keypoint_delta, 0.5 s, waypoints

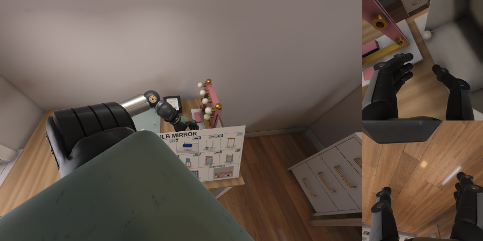R 263 1115 -312, 8 99 -9, 73 1 69, 126, tips 0 -79 143, 23 77 145, 0 78 144, -23 78 145. L 61 667 406, 58 81 -6, -35 18 -92, 42, tips 0 30 145, 23 -28 147, 0 -29 147, -23 -29 147. Base. Head 49 53. Camera 1526, 0 80 60, 100 0 0

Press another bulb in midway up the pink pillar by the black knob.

Rt500499499i500500500m500500500r500500500 L511500485500504517471516516t500500500i500500500m500500500r500500500 B500500500 E500500
